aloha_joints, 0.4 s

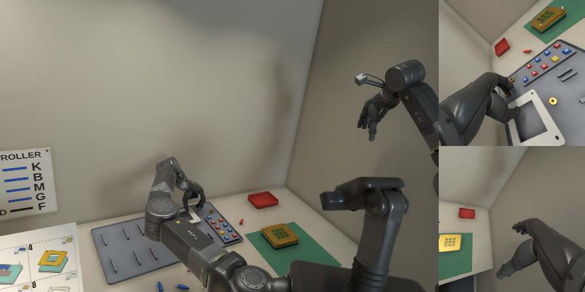R joints 148 8 -78 42 -94 106 -145, 545 -85 1293, 0 0 -100, 100 -1 0, 96, tips 15 -12 123, 21 106 124, 4 106 125, -13 107 122, -28 104 102. L joints 104 56 -93 48 126 -73 -66, 617 458 850, 2 -2 -100, -62 79 -2, 32, tips 15 -23 124, 23 -70 125, 6 -70 125, -10 -40 66, -21 -39 59. Torso joints 163. Base. Camera -459 280 1599, 92 8 -39, 14 -99 10
[1.816, 0.984, -1.622, 0.830, 2.199, -1.271, -1.152, 0.33, 0.015, -0.023, 0.124, 0.023, -0.070, 0.125, 0.006, -0.070, 0.125, -0.010, -0.040, 0.066, -0.021, -0.039, 0.059, 2.579, 0.145, -1.356, 0.741, -1.639, 1.852, -2.532, 1.00, 0.015, -0.012, 0.123, 0.021, 0.106, 0.124, 0.004, 0.106, 0.125, -0.013, 0.107, 0.122, -0.028, 0.104, 0.102, 0.163, 0.000, 0.000, 0.000]

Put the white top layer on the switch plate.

[1.795, 0.988, -1.617, 0.840, 2.200, -1.253, -1.157, 0.33, 0.015, -0.023, 0.124, 0.023, -0.070, 0.125, 0.006, -0.070, 0.125, -0.010, -0.040, 0.066, -0.022, -0.039, 0.059, 2.579, 0.144, -1.356, 0.741, -1.639, 1.852, -2.532, 1.00, 0.015, -0.012, 0.123, 0.021, 0.106, 0.124, 0.004, 0.106, 0.125, -0.013, 0.107, 0.122, -0.028, 0.104, 0.102, 0.163, 0.000, 0.000, 0.000]
